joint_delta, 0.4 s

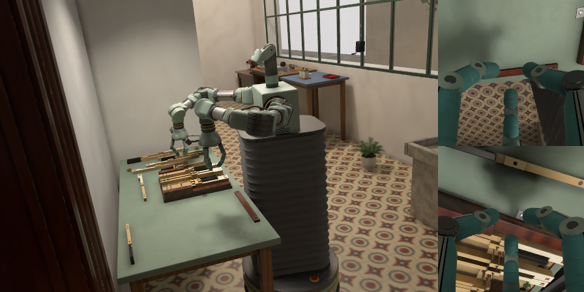R joints 92 35 -97 97 -124 103 28, 523 -181 117, 2 -4 -100, -100 -3 -2, 32, tips 0 -24 146, 21 12 146, -21 12 147. L joints 114 69 -102 126 -115 115 -40, 370 332 221, 0 0 -100, 52 -85 0, 31, tips 0 24 147, 20 -12 147, -21 -12 147. Torso joints 349. Base. Camera 395 1760 771, -4 -95 -31, -99 8 -12

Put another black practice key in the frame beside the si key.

R455554553498468539829501t500501500i500500500m500500500 Lt500500500i500500500m500500500 B500500500
